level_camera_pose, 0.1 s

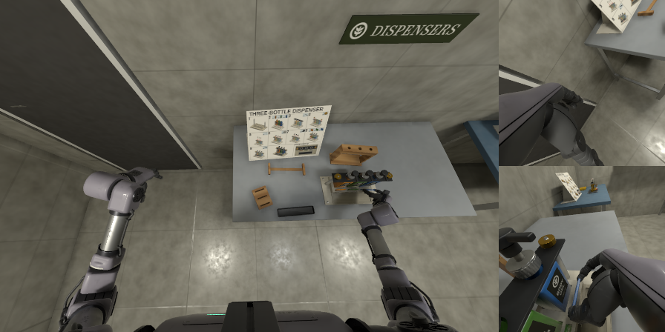R 629 850 190, -10 74 66, 97 21 -8, 30, tips 14 15 124, 23 73 125, 5 45 62, -12 43 56, -28 40 51. L -411 677 166, -22 95 -23, -24 -28 -93, 96, tips 15 12 123, 26 -105 124, 5 -106 125, -16 -106 122, -40 -102 103. Base. Camera 917, 0 93 36, 100 0 0
R657712297490574566597521492030t500500500i500500500m500500500r500500500l500500500 L397669292478595477476472407096t500500500i500500500m500500500r500500500l500500500 B500500500

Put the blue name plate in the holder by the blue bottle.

R657713296490574566597521492015t503521496i498481495r500499501
